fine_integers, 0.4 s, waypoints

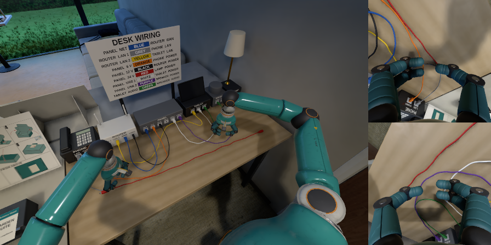R 531 -274 87, -2 -1 -100, 71 70 -2, 23, tips 0 -21 130, 12 19 131, -12 19 131. L 559 265 91, 9 4 -99, -65 76 -3, 20, tips 0 19 129, 12 -18 130, -12 -18 130. Base. Camera 152 169 754, 60 -34 -72, -50 -87 -1
53107,-27425,8663,-12072,-28861,330,2320,0,-2089,12985,1151,1944,13083,-1152,1938,13090,55917,26510,9116,-10575,28517,50,1958,0,1895,12919,1152,-1790,13029,-1151,-1756,13030,0,0,0

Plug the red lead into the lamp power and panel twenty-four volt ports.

50517,-40100,8662,-17909,-25672,170,2054,0,-1889,12985,1152,1844,13083,-1151,1838,13090,57469,31002,8892,-15854,26557,154,1997,0,1907,12921,1151,-1845,13030,-1151,-1784,13044,-72,-25,0
